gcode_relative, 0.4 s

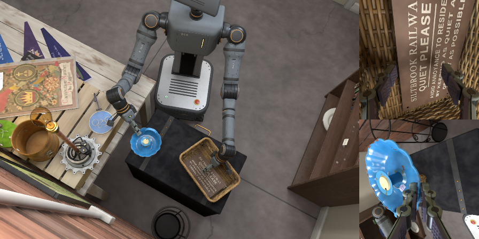R 638 -191 912, 41 46 -78, -51 -59 -62, 4. L 699 215 618, 27 -26 -93, 65 -66 38, 72. Camera 1056 -10 2359, -34 1 -94, -15 99 6

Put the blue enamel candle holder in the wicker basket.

T1 G91 G1 X10.9 Y81.9 Z-47.6 A-1.1 B1.4 C13.2 S0.0
T2 G91 G1 X0.1 Y-0.1 Z0.0 A-0.1 B0.2 C0.0 S72.3
